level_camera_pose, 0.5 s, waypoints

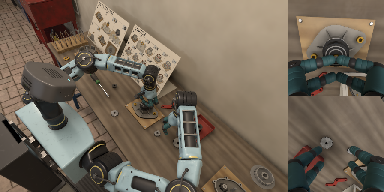R 174 710 401, 0 100 0, -99 0 14, 55, tips 18 -36 131, 19 35 131, -19 35 131, -19 -35 131. L 59 785 612, -1 100 0, -63 -1 78, 1, tips 19 8 109, 19 -9 108, -19 -6 108, -19 7 108. Base. Camera 850, 4 76 65, 100 -5 0
R543677350500600500401500514055t500500500i500500500m500500500r500500500 L515696403499600500437499578001t500500500i500500500m500500500r500500500 B500500500

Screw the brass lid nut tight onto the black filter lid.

R544678350501600500401501514055m500501500 L516697399500600500528500596000t500497499i500504498m500502498r500498499
